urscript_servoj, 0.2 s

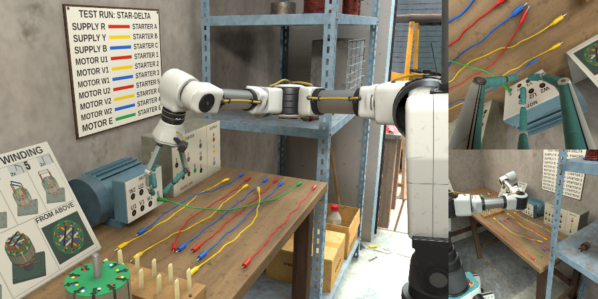R joints 90 24 -80 98 69 -95 47, 691 -31 119, 29 -3 -96, 87 43 25, 27, tips 0 -20 199, 17 10 199, -18 10 199. Torso joints 276. Base. Camera 74 900 533, 40 -88 -27, -91 -41 -1
servoj([1.5633, 0.4121, -1.3903, 1.7152, 1.1982, -1.6656, 0.8121])
rq_move(215)
set_thumb([0.000, -0.020, 0.199])
set_index([0.017, 0.010, 0.199])
set_middle([-0.018, 0.010, 0.199])
set_torso([0.276])
set_base([0.000, 0.000, 0.0000])

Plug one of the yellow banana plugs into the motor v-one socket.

servoj([1.5409, 0.3496, -1.3717, 1.6525, 1.1815, -1.6857, 1.1566])
rq_move(216)
set_thumb([0.000, -0.019, 0.199])
set_index([0.017, 0.010, 0.200])
set_middle([-0.019, 0.010, 0.199])
